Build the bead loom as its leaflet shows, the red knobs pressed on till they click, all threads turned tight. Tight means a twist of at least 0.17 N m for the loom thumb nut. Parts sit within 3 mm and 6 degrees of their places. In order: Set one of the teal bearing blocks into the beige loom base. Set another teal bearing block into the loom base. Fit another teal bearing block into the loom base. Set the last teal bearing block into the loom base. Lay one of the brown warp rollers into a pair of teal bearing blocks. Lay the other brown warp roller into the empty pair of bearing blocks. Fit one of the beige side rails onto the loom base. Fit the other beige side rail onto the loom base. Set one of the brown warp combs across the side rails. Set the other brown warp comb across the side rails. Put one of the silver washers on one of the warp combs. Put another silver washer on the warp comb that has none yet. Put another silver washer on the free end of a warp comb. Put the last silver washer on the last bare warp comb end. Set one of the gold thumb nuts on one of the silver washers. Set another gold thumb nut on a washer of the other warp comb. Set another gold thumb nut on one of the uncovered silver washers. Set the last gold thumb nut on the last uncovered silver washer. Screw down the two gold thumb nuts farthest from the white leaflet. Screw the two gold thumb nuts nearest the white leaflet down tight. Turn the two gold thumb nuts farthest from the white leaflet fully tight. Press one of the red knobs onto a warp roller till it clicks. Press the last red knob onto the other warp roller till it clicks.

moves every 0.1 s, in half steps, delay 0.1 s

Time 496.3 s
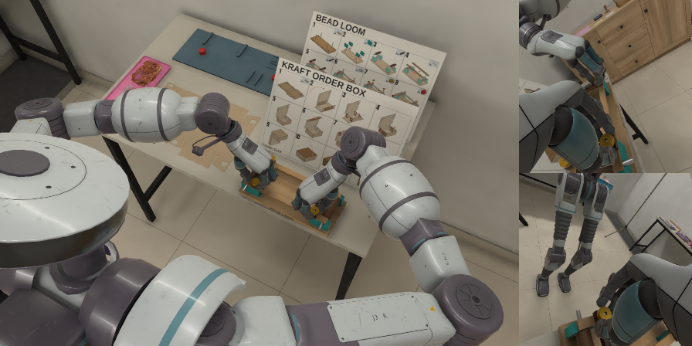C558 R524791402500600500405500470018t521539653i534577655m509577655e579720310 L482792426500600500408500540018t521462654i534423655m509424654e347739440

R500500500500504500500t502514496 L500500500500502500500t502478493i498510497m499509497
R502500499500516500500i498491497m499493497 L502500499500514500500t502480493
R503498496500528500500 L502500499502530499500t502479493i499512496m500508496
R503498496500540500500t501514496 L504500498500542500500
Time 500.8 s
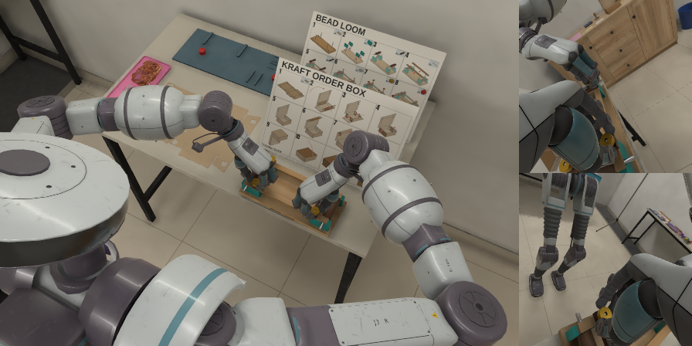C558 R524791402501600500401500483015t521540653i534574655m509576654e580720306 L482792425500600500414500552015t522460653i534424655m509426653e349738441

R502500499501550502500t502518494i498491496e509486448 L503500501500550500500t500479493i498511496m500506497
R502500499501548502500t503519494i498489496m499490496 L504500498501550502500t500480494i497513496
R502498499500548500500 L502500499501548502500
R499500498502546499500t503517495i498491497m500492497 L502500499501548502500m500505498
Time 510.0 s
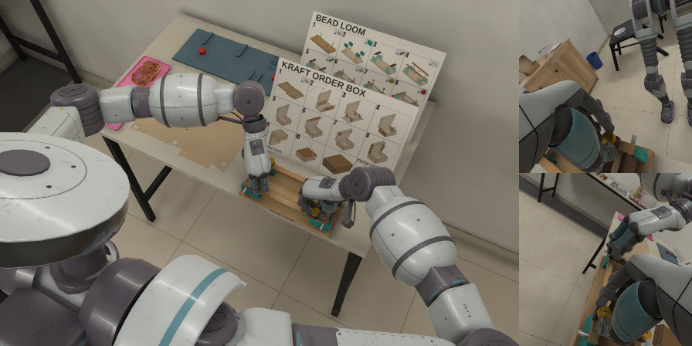C558 R525791401500600500418500557013t521542653i534576654m509576654e583715285 L483792425500600500475500597011t524457652i534420655m508431651e370734446

Rt505518494i498490497m500492497 Lt497483494i498514496
R501500502500498500500t502506498i499496499m500497499 L499500498501500502500t499494498i499505499
R501500502500494500500t500499500i500501500m500500499 L499500498501496502500t500501500i500499500
R501500502500494500500m500501500 L500500500500494500500m500499500
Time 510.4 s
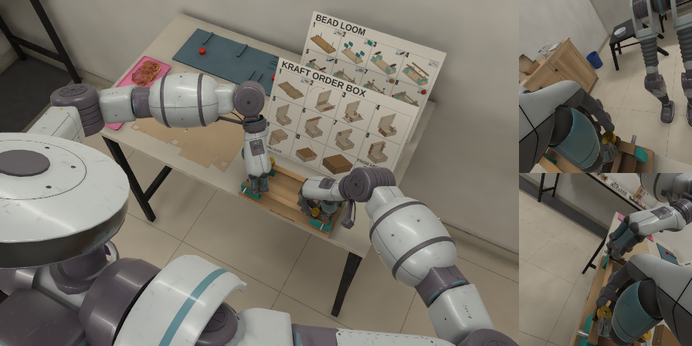C558 R525791401500600500418500557014t520541653i534576655m509576654e583715285 L483792425500600500475500597012t524458653i535420655m509431652e370734446

R500500500500494500500i500501500m500501500 L498500501500494500500t499500500m500498500
R500500500500494500500t500499500m500501500 L498500501500494500500t499500500i500499500e492494502
R500500500500490500500t500498500i500502500m500503500 L500500500500490500500t499503499i500498499m500496500
R500500500499468498500t500496500i499504500m500505500e502502529 L500500500500470500500t498506500i499496499m500491501
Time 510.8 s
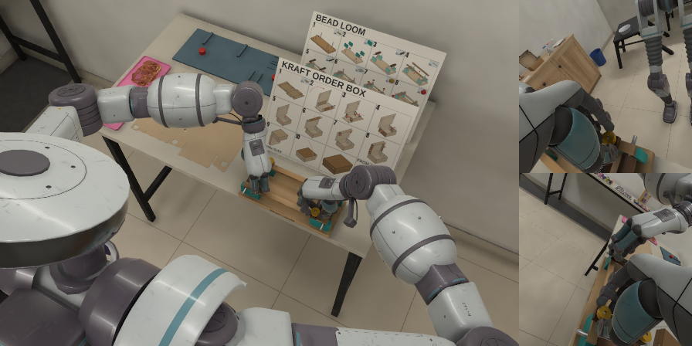C558 R525791401500600501415500552019t520539653i535578655m509578654e582715286 L483792425499600500470499595016t524460653i535417655m509429651e369733446

R500500500499446498500 L497502499500446500500i499498499m500489502
R499500503500428500500t500499500m500501500 L496500502500426500500t498503501i499500500m500493502
R499498503500418500500t501499500i500500499 L496498502501418497500i500503500
R499500503499414498500t501499500i500499499e487512591 L497500499501414497500m500499501
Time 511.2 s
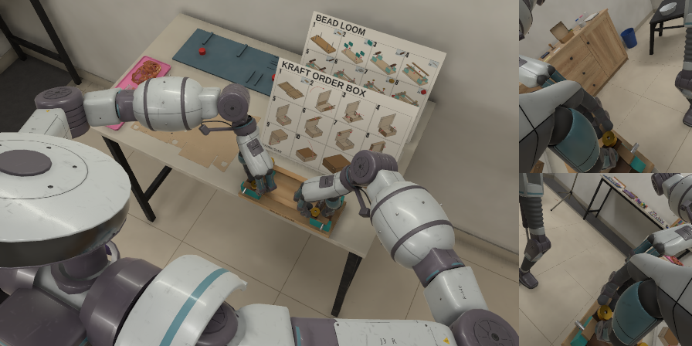C558 R525791401500600501401500515026t520536653i534582655m509582654e582717294 L483792425498600501435498576028t522465653i534415654m509419653e360735445

R498500501497418499500t501498500i500499500 L499500498499418498500i500502500
R501498502497446499500i500500501m500500501 L502496499498448496500
hold
L500500500501496497500
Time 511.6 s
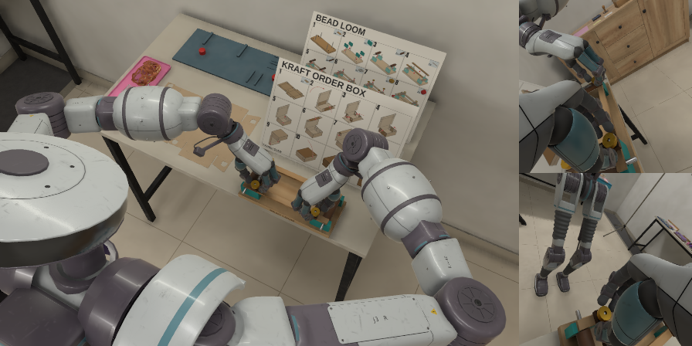C558 R525791401500600501405500470027t521534653i534581655m509582654e580719309 L482792424499600499408500540027t522465653i534418654m509418654e348736442

hold
hold
R497500499i500501500m500501500 L496500497t500501500
R498500496 L494500494
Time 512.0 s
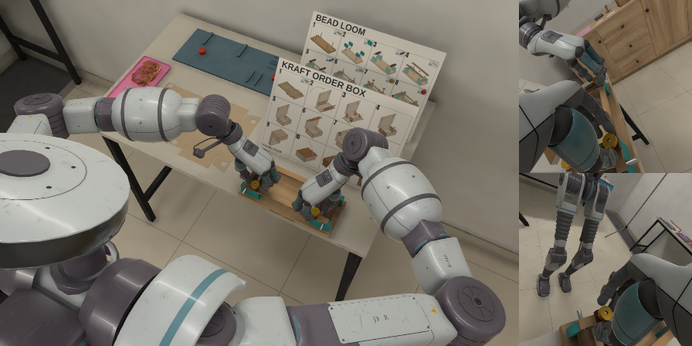C558 R525791401500600500405500469027t521534653i534581655m509582655e579719309 L482792424500600500408500539027t522466653i534418654m509418654e347736441

hold
hold
hold
L500500500
Ri500497500m500498500 Lt500498500i500501500m500501500
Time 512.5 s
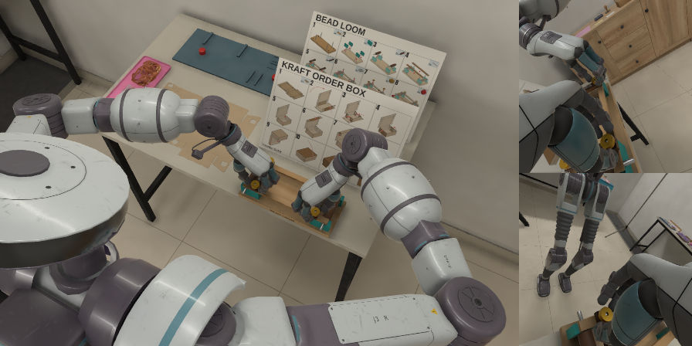C558 R525791401500600500405500469028t521534653i534582655m509582655e579719309 L482792424500600500408500539028t522466653i534418654m509418654e346736441

Rt500504501i500494500m500494500 Lt500494500i500505500m500504500
Ri500494500 Lm500504500
Rt500504500i500494499m500499499 Lt500495500i500505500m500505500
Rt500506500i500496500m500500499 Lt500501500i500505500m500505500
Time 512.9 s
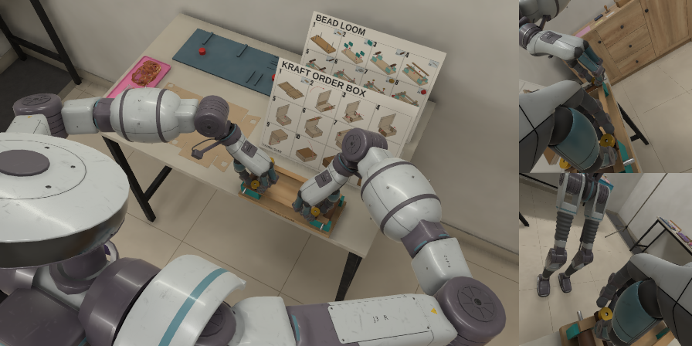C558 R525791401500600500405500469020t521538654i534577655m509579655e579719309 L482792424500600500408500539020t522463654i534422655m509422654e346736441

Rt501506498i499497499m500495498 Lt500498499i500501500m500499500
Rt501513496i499494498m500491497 Lt501488496i499504498m500502498
Rt502520493i498489496m499487496 Lt502479494i498507497m500506497
R500500500500502500500t502518494i499491497m499489496 L500500500500502500500t502482495m500506498
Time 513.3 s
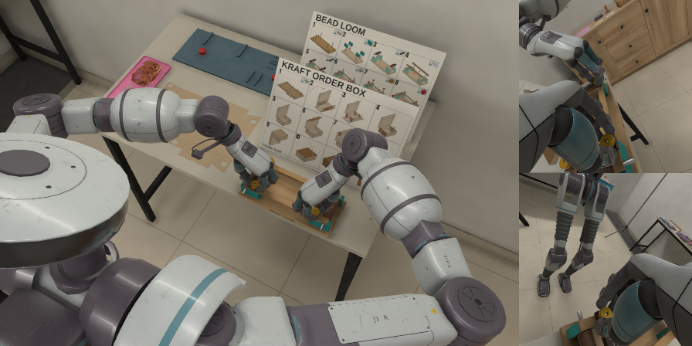C558 R525791401500600500405500469015t521541653i534575655m509578654e579719309 L482792424500600500408500539018t522462653i534424655m509424654e346736441

R500500500500514500500t501516495 L502498499500514500500t502482494i498509497m500505498
R500500500500528500500 L503498501500528500500t503480494i498511497m499506498
R500498500500538500500m500491497 L503498501500540500500t503477492i498512496m499507497e531486515
R500498500500546500500t502517494m500490496 L502498499500546500500t502475491i498513495m500508496
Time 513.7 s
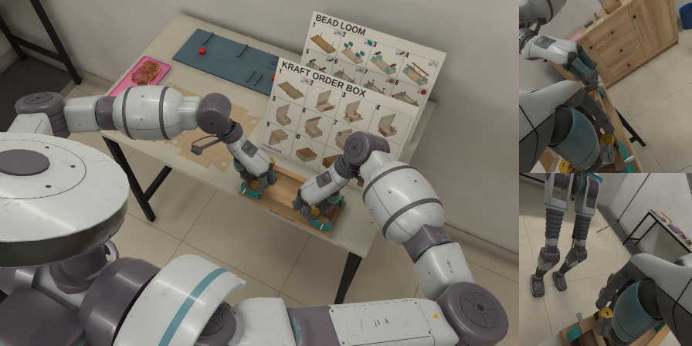C558 R525791401500600500402500482014t520541653i534573654m508577654e580719306 L481792424500600500414500551014t523459653i533423655m508427653e348736442

R501500502501548502500t504520493i498492497m500489495e510488451 L504498498500548500500i498514495m500507497
R501500502503548501500t505523492i497491496m500487494 L504498498501550502500t500476491
R501498502502548499500i497490496m499486494 L502498499501550502500t498476491
R500498500500546500500t506523491 L502498499500546500500
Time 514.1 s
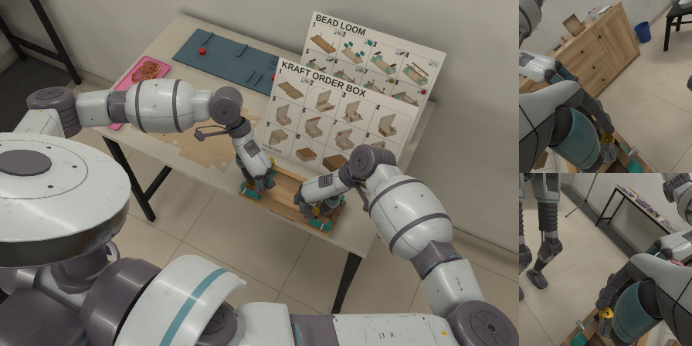C558 R525791401500600500401500515013t519542652i534572654m509578654e582718298 L482792424500600501435499576013t526459653i534423654m508429652e355734445

R501498502501534502500t507523492 L500498500500534500500
R500500500503522501500 L499498498500522500500t496476491
R498500501502516499500 L500498500501516502500
R498500501500514500500 L499500498501516502500
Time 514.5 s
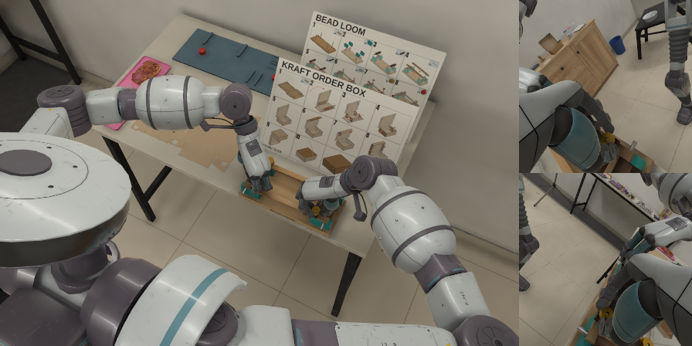C558 R525791401500600500407500536013t518542652i534572653m508578654e582716291 L482792424500600501453500588013t526459653i534422655m508428652e361734446

R501498502500514500500 L500498500500516500500t494477491m500505497
R500498500500514500500t508524492i498491497 L500498500500514500500
R500498500500514500500 L502498499500514500500e516490505
R500500500500514500500 L501498497500514500500
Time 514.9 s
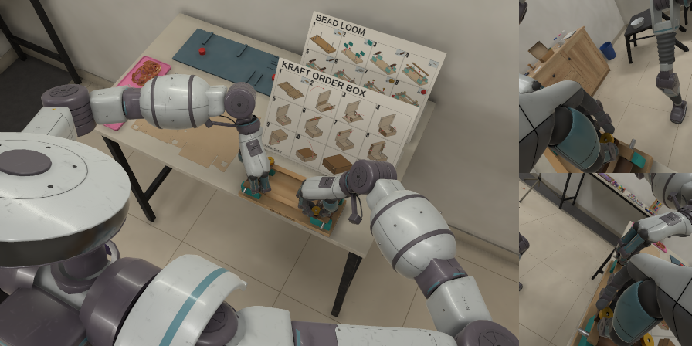C558 R525791401500600500410500544013t518542652i534572654m508578654e583716288 L482792424500600501461499592013t526458652i534423654m508427652e364734446

R500498500500514500500 L502498499500514500500t493477492
R500500500500512500500t510524492 L501500497501512502500
R500500500500496500500 L500498500500496500500
Lt492477491m501507497
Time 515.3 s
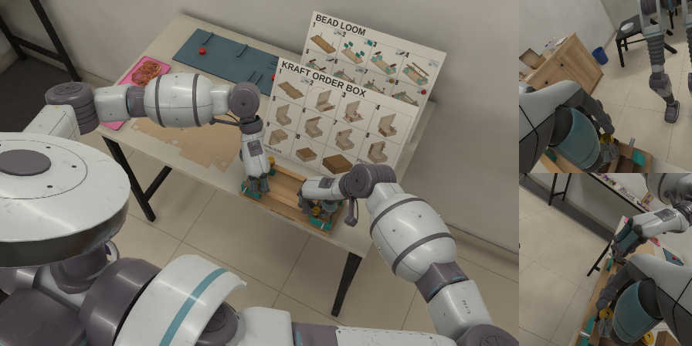C558 R525791401500600500414500551013t518541652i534571654m508578654e583715287 L482792424500600501469499595013t526458653i534424654m508427652e367733447

Rt502522491m500485493
hold
Rt499521492
hold
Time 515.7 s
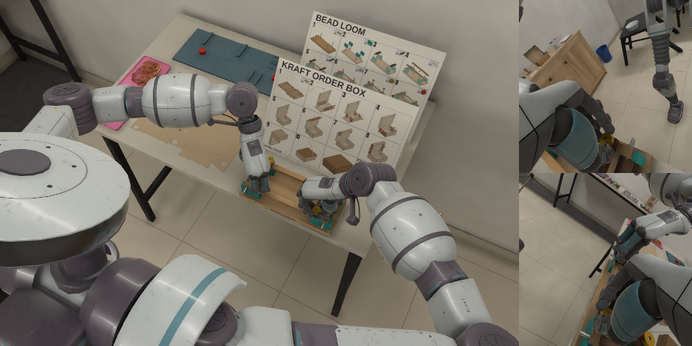C558 R525791401500600500412500547010t526543652i533570653m508578654e583715287 L482792424500600500465500594012t518458652i534423654m509426653e366733447

R500498500500498500500t499516494i499495498m500488495 L499500498500498500500t500484495i498510497m500506498
R499498503500486500500t500506498i500498499m500496498 L496500497500486500500t500494498i499503499m500502499
R500496504500474500500t501500500i500501500m500501500 L495498496501472502500t500501500i500499500m500499500
R499496503502484499500t500499500 L495498496501464502500
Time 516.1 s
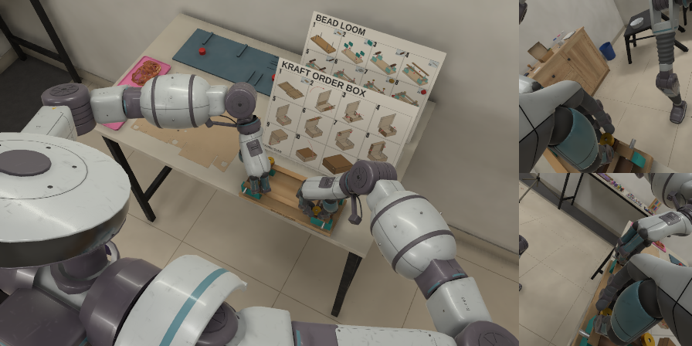C558 R525791401500600500409500542012t527542652i534571653m508578654e582716288 L482792424500600501458499591014t518459652i534423654m508425653e365733446

R499496503500500500500i500501500m500501500 L496500497500460500500t501500500i500499500m500499500
R498498501499498498500m500501500 L497500499500448500500t501500500i500499500
R500498500499486498500t499498500i500503500m500503500 L497500499500432500500t501502500i500497500m500497500e438500490
R500500500500476500500t499497500i500504500m500504500 L497500499499424498500t501503500i500496500m500497500
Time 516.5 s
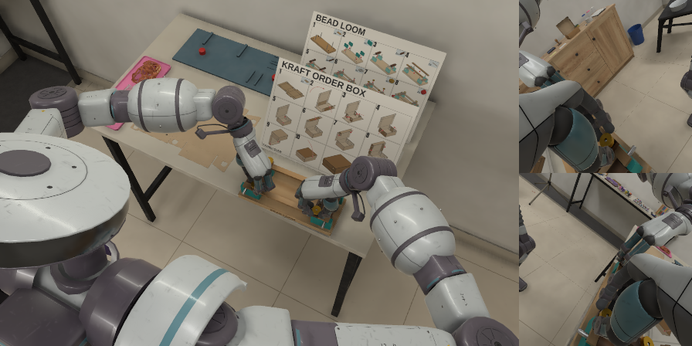C558 R525791401500600500407500538015t527541653i534572653m508580654e582717290 L481792424499600501436499577018t518461653i534421655m508423653e357734445

R501500502500476500500t499497499i500503500m500503500 L497500499499428498500i500498500m500497500
R499500503500484500500t498497500i500504500m500501500 L498500501499452498500t501502500
Rm500498500 L500498500501480497500t502502500
Ri500503501 Li499500500m500499501
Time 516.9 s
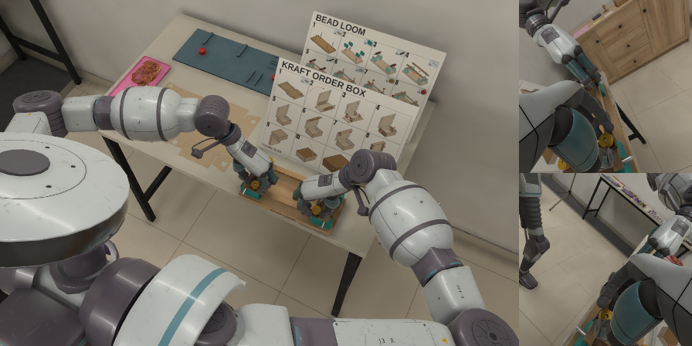C558 R524790402500600501403500523023t525537652i534577653m508583654e582718294 L481792424499600500408499539024t519464653i534418655m508420653e347735442

Rt499500500m500499500
Rt498499500i500502500 Lt501501501m501498501
R502500504i500502500 L502500499
R506500506500502500500t498498500m501501500 L503500496
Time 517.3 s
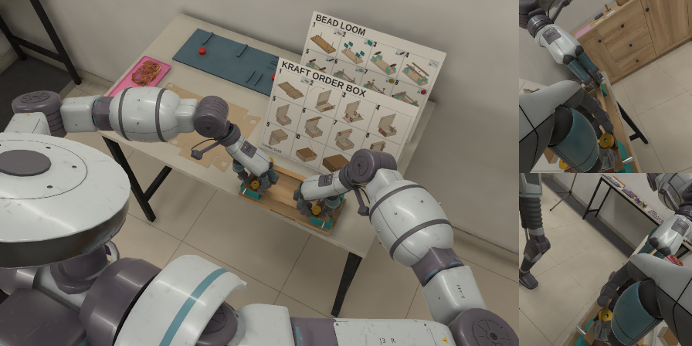C558 R525790401500600500403500523024t524536652i534580654m508581654e582718294 L481792423499600500408500539026t520465653i533418655m509419654e346735442

R506500506t498498501i500502501
hold
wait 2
Rt500503500i500497500m500498500 Lt501497500i500501500m500502500
Rt500506500i500494500m500495500 Lt501494500i500505500m500505500
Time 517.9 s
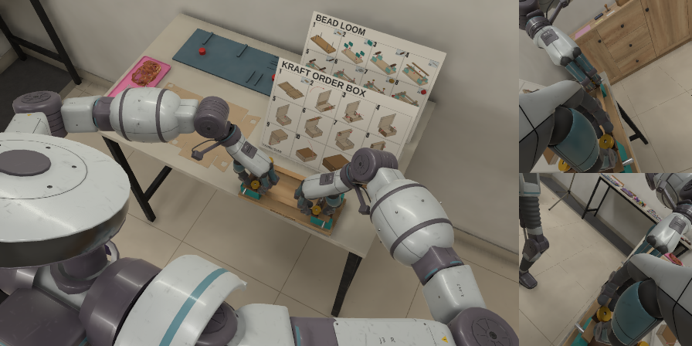C558 R525790402500600500403500524029t521533653i534583655m509582654e582718295 L481792423500600500408500539027t521466654i533418655m509418654e346735442

Rt500506500i500494500 Lt500494500m500505500
Rt500505500i500494500m500495500 Lt500497500i500505500m500505500
Rt500502500i500498500m500498500 Lt500498499i501500500m500501500
Rt501510497i499494498m499496498 Lt501489497i499504499m499504498
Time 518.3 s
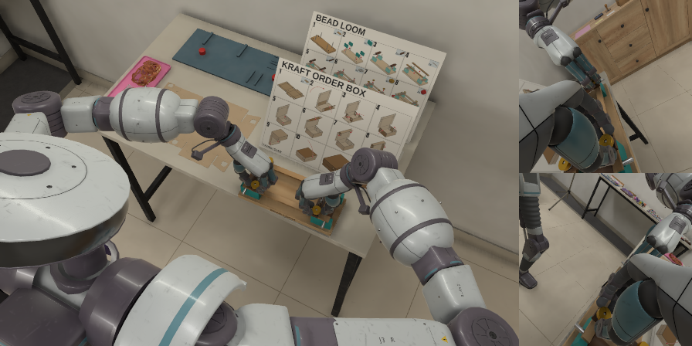C558 R525790402500600500403500524018t521539654i534577655m509577655e582718295 L481792423500600500408500539018t521462654i534423655m509423655e346735442

Rt502520493i498490496m499492496 Lt502479493i498508497m499508496
Rt502525491i498487495m499489495 Lt503472490i498512496m499512495
Rt502525491i498487495 L502500499500502500500
Ri497486496m499489496 L502498499500514500500
Rt503525491 L502498499500528500500t502474491
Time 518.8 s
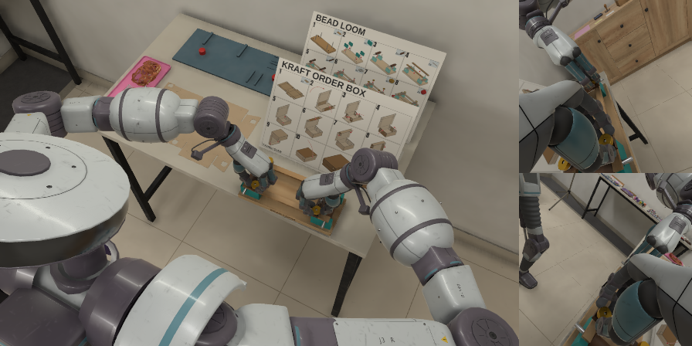C558 R525791402500600500403500524014t521541653i534575654m509576654e582718295 L481792423499600500408499540014t522459653i534425654m509425654e346735442

L503498501500538500500
L504498500500544500500
L504498498500548500500e541490512
L504498498500548500500t498475491i498511496
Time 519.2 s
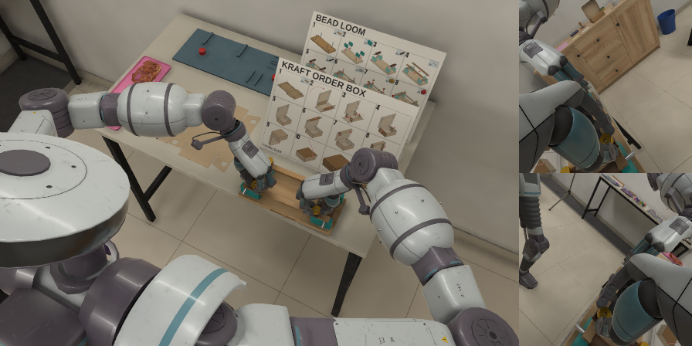C558 R525791402500600500403500524014t521541653i534575655m508575654e582718295 L481792423499600501422499563013t526459653i534425654m508426653e350734444

Rt502524492i498487495m500491496 L502498499500536500500
L501498497498524501500t495475491i498513496m500508497
L501498497498518501500
Rt502523492i498488496 L501498497500516500500
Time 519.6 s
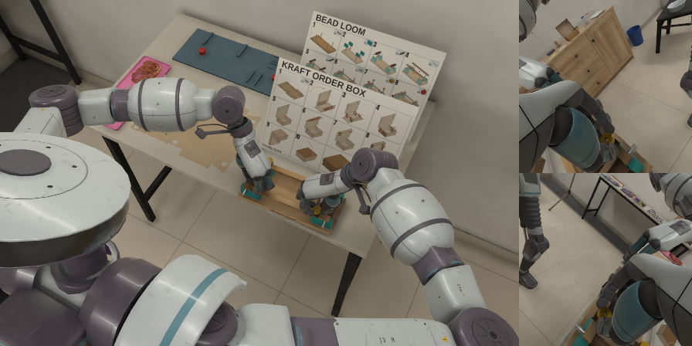C558 R525791402500600500403500524014t521541653i534575655m508575654e582718295 L482792423499600500438499578013t525458653i534423655m508427653e357733445

L501498497500516500500t495476491m500506497
L501498497500516500500
L501498497500516500500t494478492m500505497
L501498497500516500500
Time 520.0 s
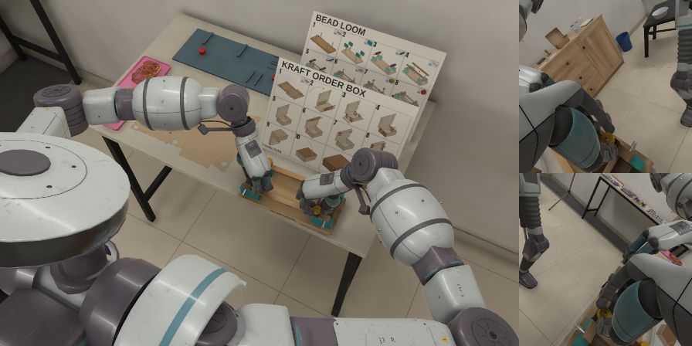C558 R525791402500600500403500524014t521541653i534575655m508575654e582718295 L482792423500600500446500584013t525458653i534422655m508428653e360733446

L499498498501516502500i497514495
L502498499500516500500t494478492
R500500500 L500500500500496500500t493479492
Li498514495m501505498
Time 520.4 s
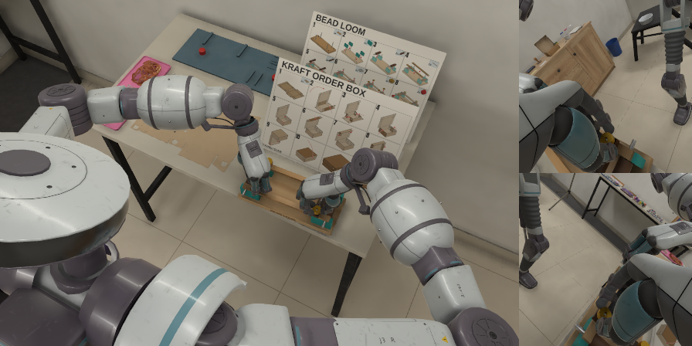C558 R525791402500600500403500524014t521541653i534575655m508575654e582718295 L482792423499600500455500589013t524458653i534422655m508427653e362733446

hold
Lt501480493i498515495
hold
R500500500500492500500t501511497i499494498m500495498 L500500500500492500500t501490497i499507498m500503499
R500500500500476500500t500499500i500499500m500499500 L500498500500478500500t499500500i499500500m499500500
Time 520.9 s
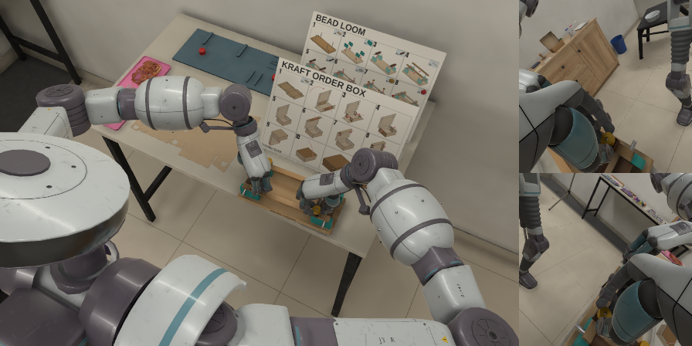C558 R525791402500600500403500524014t521541653i534575655m508575654e582718295 L482792423499600500450499587012t518457652i535422655m509427653e361733446

R498500501500474500500i500501500m500501500 L500498500499474498500t500501500i499499500m500499500
R498500501500484500500
Rt499500500i500501500m500501500 Lt501500500i500499500m500499500
Ri500501500m500502500 Lt501501500i500499500m500499500
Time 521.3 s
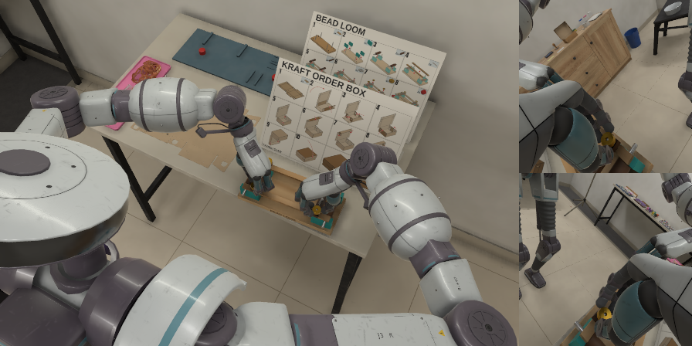C558 R525791402500600501401500511018t522538653i534576655m508576654e581719298 L482792423500600500439500579016t517459653i534420655m508426654e357734445

Rt499496500i500505500m500505500 Lt501505500i500495500m500494500
Rt500494500i499507500m500508500 Lt502508500m500493500
Ri499505499m500505500 Lt503506501i500497500
Rt501498500i500502500m501501501 Li500501500m501497501
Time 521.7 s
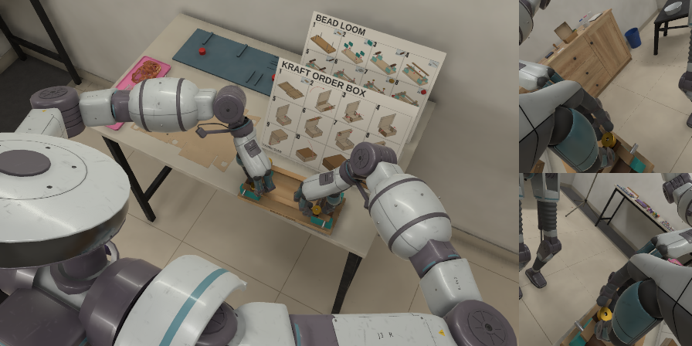C558 R525791402500600501401500510027t521535653i534581655m508582654e581719298 L482792423500600500439500579025t518464653i534416655m508420654e357734445

R500502500500494500500t500501500i500499500m501498500 L500500500500494500500t502499500i500503500m501500501
R500502500500480500500t500502500 L500500500501478502500
R501500502500468500500 L499500498501466502500
R501498502499468498500 L497500499500462500500
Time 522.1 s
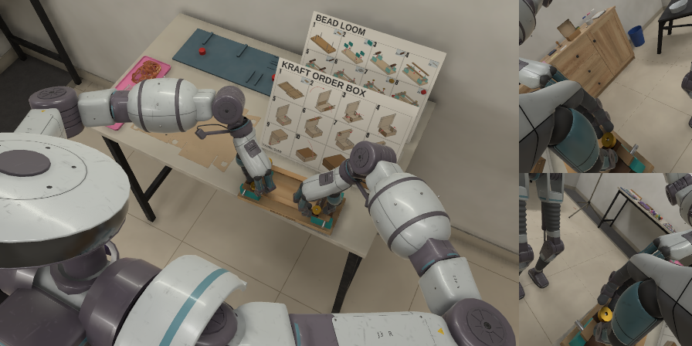C558 R525791402500600501400500504029t521533654i534582655m509582654e581720300 L482792423499600500434500575027t521466653i534418655m509418655e356734445

R501500502499466498500 L498500501499456498500
R498500501499454498500e493500551 L499500498500442500500m500499500
R500500500500450500500 L499500498500440500500
R499498503498468501500 L499500498501462497500e474500493
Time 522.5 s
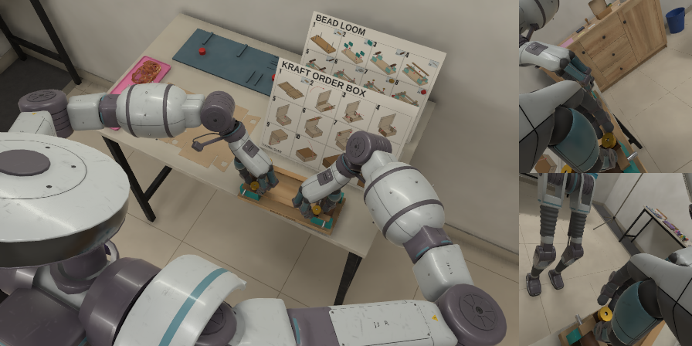C558 R525791403500600501402500482028t521534653i534582655m509582654e579721308 L482792423499600500416500555027t521466653i534418655m509419655e349735443

hold
L500500500
hold
hold
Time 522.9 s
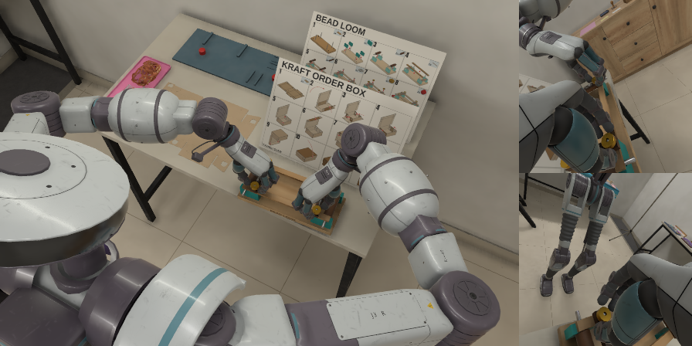C558 R525791403500600500407500464028t521534653i534582655m509582654e579721312 L481792423500600500406500534027t521465653i534418655m509418655e345735442

Rt500502500i500499500 Li500502500m500501500
Rt500505500i500496500m500496500 Lt500496500i500506500m500505500
Rt500505500i500495500 Li500506500m500505500
Rt500505500i500495500m500495500 Lt500496500i500506500m500506500
